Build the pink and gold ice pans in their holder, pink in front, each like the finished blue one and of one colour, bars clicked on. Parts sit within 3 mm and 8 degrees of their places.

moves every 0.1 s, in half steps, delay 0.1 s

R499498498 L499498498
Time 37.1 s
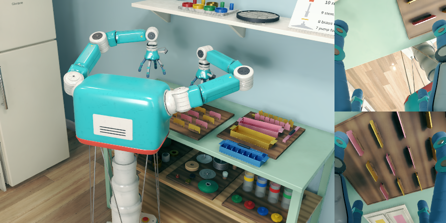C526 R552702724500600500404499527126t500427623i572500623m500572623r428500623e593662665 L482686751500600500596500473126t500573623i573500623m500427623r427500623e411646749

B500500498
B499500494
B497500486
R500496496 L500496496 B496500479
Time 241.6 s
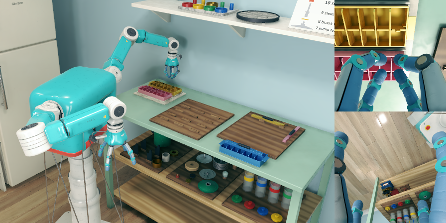C526 R455702554500600500535499594126t500427623i572500623m500572623r428500623e393662518 L512717817500600500599500511018t500515623i516500623m500484623r484500623e446648790

hold
L498498501
hold
B505500498
B513500495
B522500491
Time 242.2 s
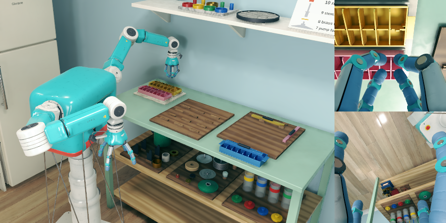C526 R456702554501600500535499594126t500427623i572500623m500572623r428500623e395662517 L513717817500600500599500511018t500515623i516500623m500484623r484500623e449648789

B530500486
B538499483
B546499480
B553498480
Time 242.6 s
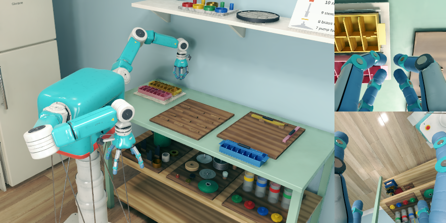C526 R466702546501600500539499592126t500427623i572500623m500572623r428500623e404662511 L533717807500600500600500507018t500515623i516500623m500484623r484500623e470648781

L503498498 B559498478
B563498478
B566497478
R499498498 B568497479
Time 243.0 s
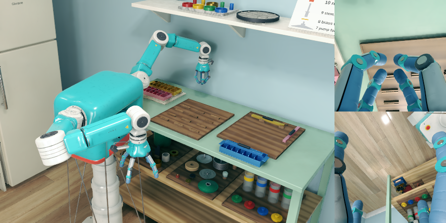C526 R480702533501600500545499589126t500427623i572500623m500572623r428500623e414662504 L563717789500600500600500501018t500515623i516500623m500484623r484500623e495648769

B569496481
L498498501 B568496482
R501498502 L498498501 B565496485
B561496489
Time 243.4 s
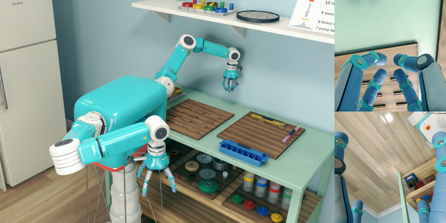C526 R496702514501600500552499585126t500427623i572500623m500572623r428500623e428662491 L602717762500600500600500492018t500515623i516500623m500484623r484500623e532648748

R497496502 B557496492
B552495497
B545495500
B537495505
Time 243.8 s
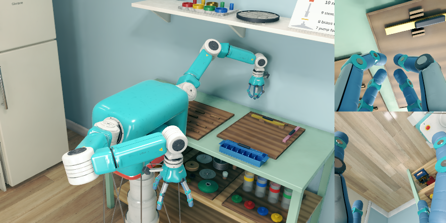C526 R509703498500600500559499581126t500427623i572500623m500572623r428500623e439662480 L633717737500600500599500484018t500515623i516500623m500484623r484500623e563648729

B528495510
B519495513
B510494514
hold
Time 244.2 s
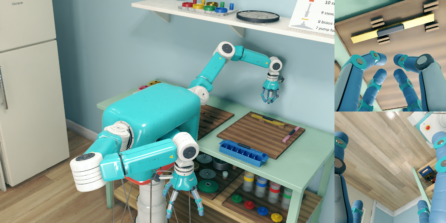C526 R518703489500600500560499580126t500427623i572500623m500572623r428500623e448662473 L646717726500600500598500482018t500515623i516500623m500484623r484500623e575648719

hold
hold
hold
hold
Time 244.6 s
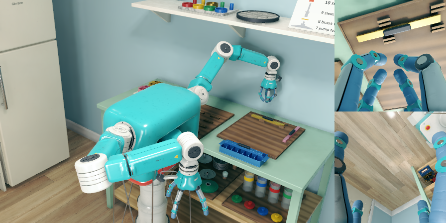C526 R519702490501600500559499581126t500427623i572500623m500572623r428500623e450662472 L644717729500600500599500484018t500515623i516500623m500484623r484500623e574648720

hold
hold
hold
hold
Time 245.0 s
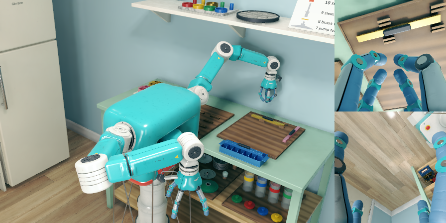C526 R520702490501600500559499581126t500427623i572500623m500572623r428500623e450662472 L644717729500600500599500484018t500515623i516500623m500484623r484500623e574648720

L513504483500496500500t500504500i504500500m500496500r496500500 B500500500
L527512463500492500500t500511500i511500500m500489500r489500500
L542520442500490500500
L553526429500488500500
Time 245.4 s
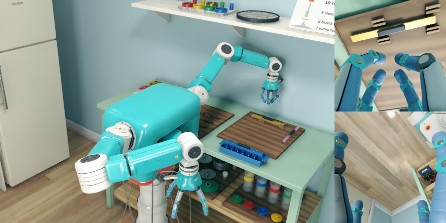C526 R520702490501600500559499581126t500427623i572500623m500572623r428500623e450662472 L648719723500600500599500488029t500522623i521500623m500479623r479500623e579652719

L558528421500486500500
L560528420500484500500
L560528420499484498500
L558528421499484498500
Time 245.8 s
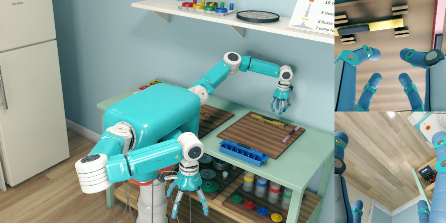C526 R520702490501600500559499581126t500427623i572500623m500572623r428500623e450662472 L661726706499600500600501499040t500526623i527500623m500473623r473500623e591667715

L554534426500486500500
L547540435500488500500
L529544459
L513540483502496499500
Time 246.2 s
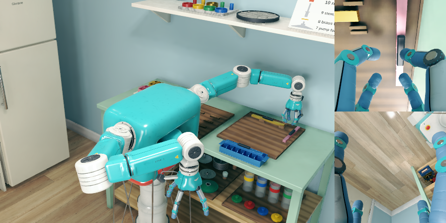C526 R520702490501600500559499581126t500427623i572500623m500572623r428500623e450662472 L672734691499600500600501509040t500526623i527500623m500473623r473500623e602679705

L502524496
hold
hold
L500496500
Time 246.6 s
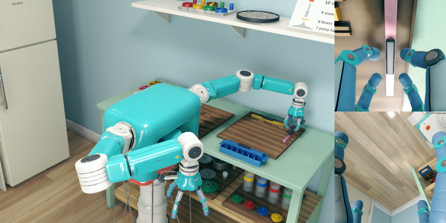C526 R520702490501600500559499581126t500427623i572500623m500572623r428500623e450662472 L673739690500600501599500510040t500526623i527500623m500473623r473500623e603680704

hold
L497500499t500496500i495500500m500505500r505500500
L496512498t500495500
L495526499t500495500i494500500m500506500r506500500
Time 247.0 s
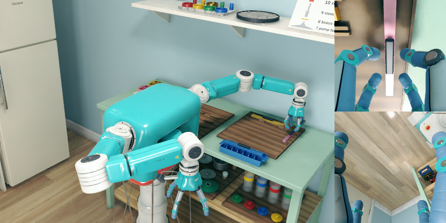C526 R520702490501600500559499581126t500427623i572500623m500572623r428500623e450662472 L673739690500600500599500510039t500526623i526500623m500474623r474500623e603680704

L495530499500502500500t500495500i494500500m500506500r506500500
L497522499t500495500i494500500m500506500r506500500
L498512501t500495500i494500500m500506500r506500500
L499504503t500495500i494500500m500506500r506500500
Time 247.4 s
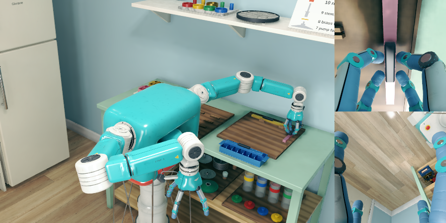C526 R520702490501600500559499581126t500427623i572500623m500572623r428500623e450662472 L673745689500600500600500510025t500519623i519500624m500480624r480500624e603682705

Lt500499500i497500499m500503499r503500499
Lt500487493i481500489m500519489r519500489
Lt500476484i467500475m500533475r533500475
L500500500t500470477i460500463m500540463r540500463
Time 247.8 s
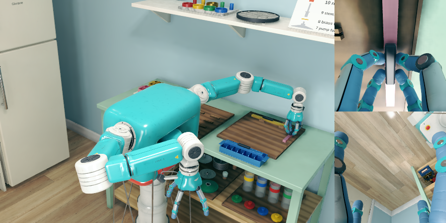C526 R520702490501600500559499581126t500427623i572500623m500572623r428500623e450662472 L673746689500600501600500510019t500516623i516500623m500484623r484500623e603683705

Lt500474481i462500467m500538467r538500467
L500496500t500479486i467500475m500533475r533500475
L500490500t500476483i464500470m500536470r536500470
L498474501t500480487i469500477m500531477r531500477
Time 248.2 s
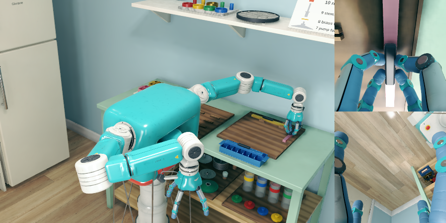C526 R520702490501600500559499581126t500427623i572500623m500572623r428500623e450662472 L673746689500600500600500510017t500515622i516500623m500484623r484500623e603683704

L498456501
L498434501
L500420500t500479486i467500475m500533475r533500475
L500412500t500476483i464500470m500536470r536500470
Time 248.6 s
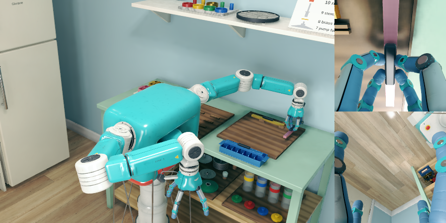C526 R520702490501600500559499581126t500427623i572500623m500572623r428500623e450662472 L673735689500600500600500510017t500515622i516500623m500484623r484500623e602678705

L500416500t500474480i462500466m500538466r539500466
L498432501t500473479i460500464m500540464r540500464
L498452501
L501474502
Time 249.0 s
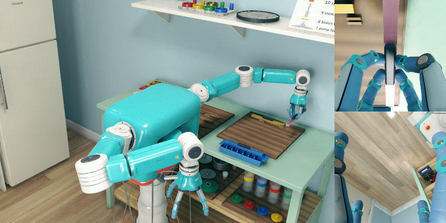C526 R520702490501600500559499581126t500427623i572500623m500572623r428500623e450662472 L673719689500600500600500510017t500515622i516500623m500484623r484500623e602673704

L501490502
hold
hold
B497500501
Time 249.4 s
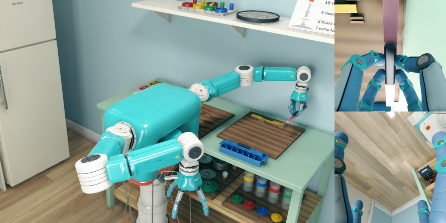C526 R520702490501600500559499581126t500427623i572500623m500572623r428500623e450662472 L673717689500600500600500510017t500515622i516500623m500484623r484500623e603673703

B487500505
B474500511
B461500514
B451501518
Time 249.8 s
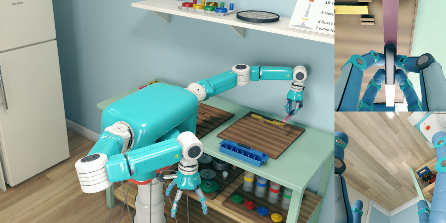C526 R516703495500600501557499582126t500427623i572500623m500572623r428500623e445662477 L665717698500600501599500512017t500515622i516500623m500484623r484500623e591673713

B444501524
L497496502 B441501529
R499498503 L496496505 B441501530
B444502530
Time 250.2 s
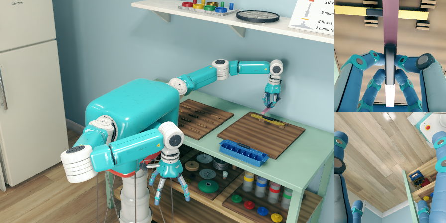C526 R501702510500600500552499585126t500427623i572500623m500572623r428500623e431662488 L638717721500600500598500517017t500515622i516500623m500484623r484500623e564673732

B451502530
B462502529
R502498499 B475502526
B487502522
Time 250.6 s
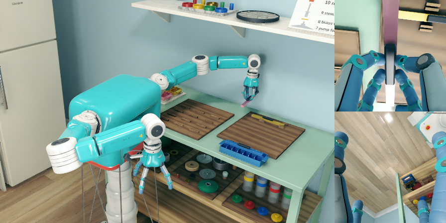C526 R489702522501600500549499587126t500427623i572500623m500572623r428500623e423662496 L617717739500600500598500521017t500515622i516500623m500484623r484500623e545673745

B488502523
B477502532
B464501549
L486490511 B456500564
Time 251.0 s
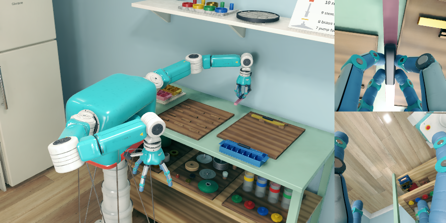C526 R490703526500600501546499589126t500427623i572500623m500572623r428500623e422662498 L609718747499600501597501525017t500515622i516500623m500484623r484500623e536673751

R498496504 B455501567
L503500498 B462501564
B475502553
L503498498
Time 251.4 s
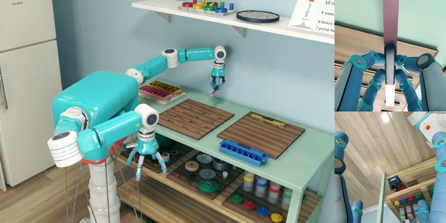C526 R485702541501600500534499594126t500427623i572500623m500572623r428500623e423662504 L576717775500600500593500537017t500515622i516500623m500484623r484500623e504673769

R503500498 L507500496
hold
R493496497 L498494497
hold
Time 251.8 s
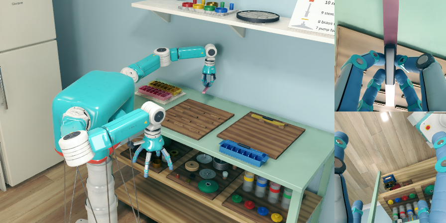C526 R489703546500600501528499596126t500427623i572500623m500572623r428500623e429662505 L566717785500600500591500542017t500515622i516500623m500484623r484500623e495673775

hold
hold
hold
hold
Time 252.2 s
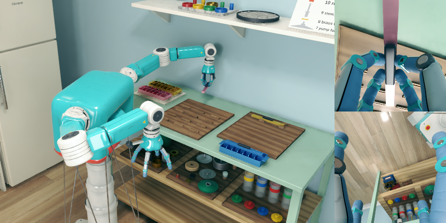C526 R489703546500600501528499596126t500427623i572500623m500572623r428500623e429662505 L566717785500600500591500542017t500515622i516500623m500484623r484500623e495673775

L479500508500492500500 B500500500
L461502516500482500500
L438502525499474498500
L424504529500468500500
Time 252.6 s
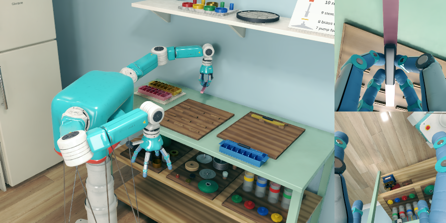C526 R489702546500600501528499596126t500427623i572500623m500572623r428500623e429662505 L560718787500600500586500550017t500515622i516500623m500484623r484500623e486669779

L419506532500464500500
L417506533500462500500
L416506534498462501500
L417506533498464501500
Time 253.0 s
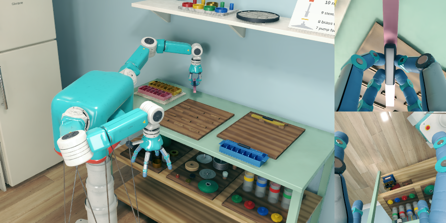C526 R489702546500600501528499596126t500427623i572500623m500572623r428500623e429662505 L543720794500600501569499572017t500515622i516500623m500484623r484500623e470655782

L417506533500464500500
L417506533500464500500
L417504533500464500500e452460486
L419506532500464500500
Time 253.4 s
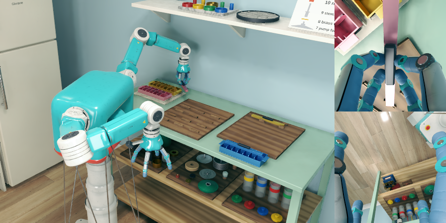C526 R489702546500600501528499596126t500427623i572500623m500572623r428500623e429662505 L525722801500600500547500588017t500514622i516500623m500484623r484500623e459644779

L419506532500464500500
L417506533500464500500
L417506533500464500500
L418506535500464500500
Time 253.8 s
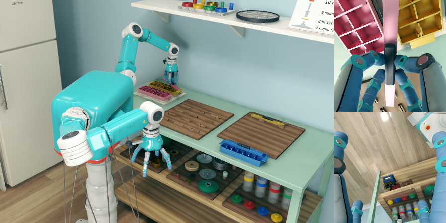C526 R489702546500600501528499596126t500427623i572500623m500572623r428500623e429662505 L509724807500600500524500597017t500514622i516500623m500484623r484500623e452638776

L419508532500464500500
L424510529501466502500e473492493
L440516524501474502500e481500500
L459522517500482500500
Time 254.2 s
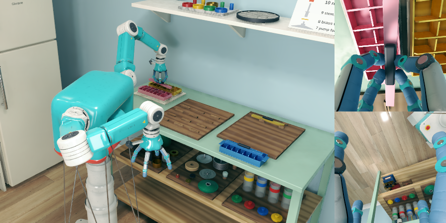C526 R489702546500600501528499596126t500427623i572500623m500572623r428500623e429662505 L491726814500600500497500600017t500514622i516500623m500484623r484500623e446635773

L479514508
hold
L500498500501500502500
hold
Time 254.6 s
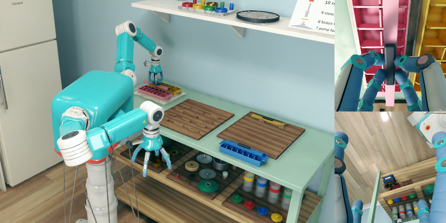C526 R489702546500600501528499596126t500427623i572500623m500572623r428500623e429662505 L486730816500600500489500599017t500514622i516500623m500484623r484500623e444635773

L500498500500500500500
L499498498
L496504489499500498500
L495510480498500497500
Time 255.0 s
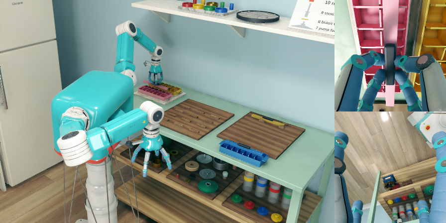C526 R489702546500600501528499596126t500427623i572500623m500572623r428500623e429662505 L486730816500600500489500599017t500514622i516500623m500484623r484500623e445635773

L496512481
L496512489499500498500
L498512497
L499512498
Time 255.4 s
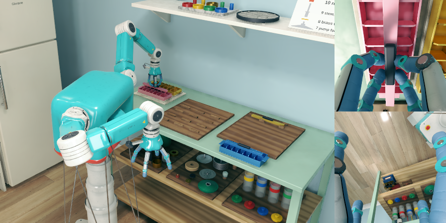C526 R489702546500600501528499596126t500427623i572500623m500572623r428500623e429662505 L485733813502600499489501599017t500514622i516500623m500484623r484500623e444635773

L500512500
L498510501
L498508501
L500506500t500477484i465500472m500535472r535500472
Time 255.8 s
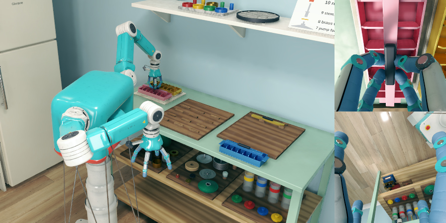C526 R489702546500600501528499596126t500427623i572500623m500572623r428500623e429662505 L485736813502600499489501599017t500514622i516500623m500484623r484500623e445636774

Lt500479486i467500475m500533475r533500475
Lt500476483i464500470m500536470r536500470
Lt500474481i462500466m500538466r539500466
Lt500473479i460500463m500540463r540500463
L500506500
L500512500
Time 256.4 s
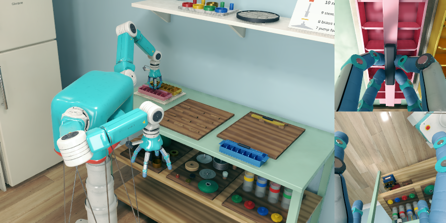C526 R489702546500600501528499596126t500427623i572500623m500572623r428500623e429662505 L485736813502600499489501599017t500515622i516500623m500484623r484500623e445636774

L500520500
L500524500
L500528500498500501500
L500530500
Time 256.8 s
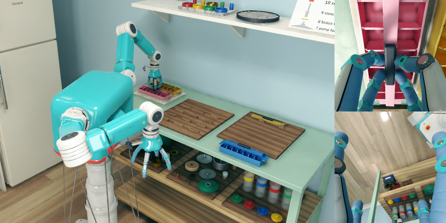C526 R488703545501600501528499596126t500427623i572500623m500572623r428500623e429662505 L485736812502600500488501599017t500515622i516500623m500484623r484500623e446636774

L500532500
hold
L500530500
L500520500
L500508500
L498500501
L499492503
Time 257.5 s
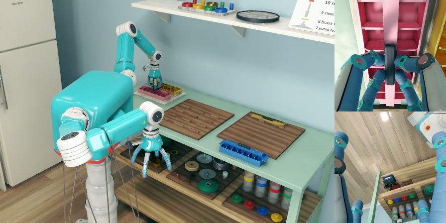C526 R489702546500600501528499596126t500427623i572500623m500572623r428500623e429662505 L485736813502600499488501599017t500515622i516500623m500484623r484500623e445636774

L499488503
L498486501t500475482i463500468m500537468r537500468
Lt500476483i464500470m500536469r536500470
Lt500480487i469500477m500531477r531500477
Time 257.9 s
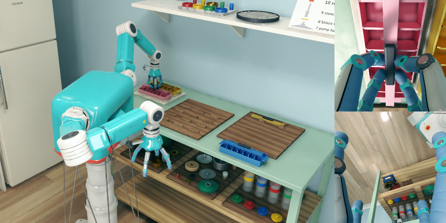C526 R489702546500600501528499596126t500427623i572500623m500572623r428500623e429662505 L485735813502600499488501599017t500515622i516500623m500484623r484500623e445635774

hold
Lt500478485i466500473m500534473r534500473
Lt500477484i465500471m500535471r535500471
L501502502t500484490i473500481m500527481r527500481
